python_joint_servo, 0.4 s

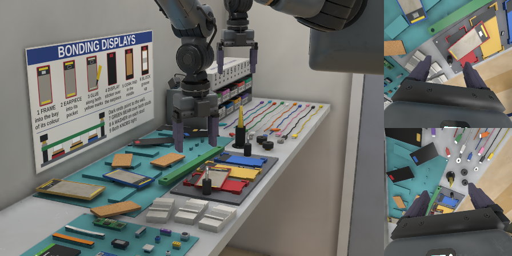R joints 131 53 -129 127 -72 16 33, 392 -279 235, 0 0 -100, -81 -58 0, 94. L joints 110 33 -126 132 -58 -4 -38, 336 150 122, 1 -5 -100, -65 -76 3, 78. Torso joints 589. Base. Camera -133 1186 476, 40 -87 -27, -91 -42 0
right.servo_j([2.283, 0.921, -2.258, 2.213, -1.255, 0.276, 0.570])
right.gripper.move(0.094)
left.servo_j([1.926, 0.579, -2.206, 2.304, -1.006, -0.065, -0.669])
left.gripper.move(0.078)
torso.move(0.589)
base.move(0.000, 0.000, 0.000)

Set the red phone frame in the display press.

right.servo_j([2.282, 0.922, -2.258, 2.214, -1.254, 0.275, 0.571])
left.servo_j([1.741, 0.415, -2.215, 2.211, -0.940, -0.224, -1.208])
